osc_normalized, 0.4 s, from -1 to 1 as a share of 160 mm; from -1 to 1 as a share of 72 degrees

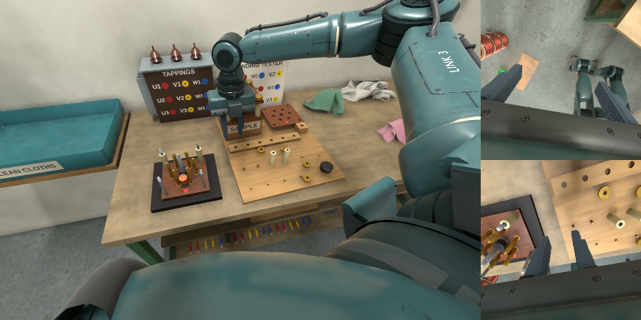R 490 -240 151, 0 0 -100, -27 -96 0, 32. L 332 366 312, 0 0 -100, 0 -100 0, 110. Base. Head -30 48. Camera 98 -39 513, 58 -34 -74, -50 -87 0

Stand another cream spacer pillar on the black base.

[-0.271, -0.468, -0.226, 0.000, 0.004, 0.013, 0.42, 0.000, 0.000, 0.000, 0.000, 0.000, 0.000, -1.00, 0.000, 0.000, 0.000, 0.000, 0.000]
